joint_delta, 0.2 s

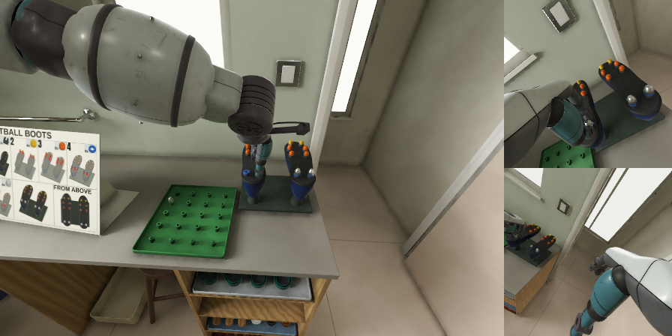R joints 105 82 -17 124 -84 109 -142, 468 -432 469, 0 0 -100, 100 0 0, 119, tips 21 -14 152, 30 130 154, 6 130 155. L joints 151 30 -118 117 67 -67 94, 711 8 174, 2 2 -100, -100 -2 -2, 1, tips 20 -42 153, 25 -72 155, 9 -54 83. Torso joints 368. Base. Head 3 36. Camera 243 5 514, 81 4 -59, 5 -100 0

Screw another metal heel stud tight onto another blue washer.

R498502500500500499499500t500500500i500500500 L493555495497512655268499t504480493i503519493m500500497 B500500500
